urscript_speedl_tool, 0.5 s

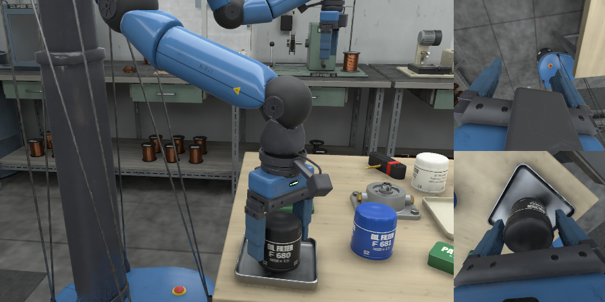R 82 355 562, 0 100 0, -80 0 -60, 87. L 310 144 1273, 0 100 0, -42 0 -91, 94. Base. Camera 398, 0 34 94, 100 0 0

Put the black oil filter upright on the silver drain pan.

speedl(in_tool([0.000, -0.001, -0.062, 0.00, 0.00, 0.00]), a=5) # right
rq_move(1) # right
speedl(in_tool([0.000, 0.000, 0.000, 0.00, 0.00, 0.00]), a=5) # left
rq_move(0) # left
set_base([0.000, 0.000, 0.000])
